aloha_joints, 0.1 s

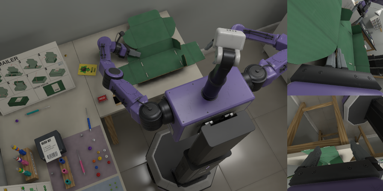R joints 84 84 69 112 -46 -62 -63, 401 -283 832, 0 57 -82, -100 0 0, 94. L joints 76 22 65 37 20 -100 133, 568 117 833, -32 -82 -47, -82 -1 57, 7. Torso joints 746. Base. Camera -304 433 2321, 37 -15 -91, -37 -93 0
[1.327, 0.385, 1.135, 0.645, 0.343, -1.745, 2.315, 0.08, 1.475, 1.466, 1.203, 1.955, -0.805, -1.088, -1.097, 1.00, 0.746, 0.000, 0.000, 0.000]

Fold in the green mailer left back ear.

[1.327, 0.385, 1.134, 0.644, 0.342, -1.744, 2.314, 0.00, 1.474, 1.465, 1.203, 1.954, -0.805, -1.088, -1.098, 1.00, 0.746, 0.000, 0.000, 0.000]
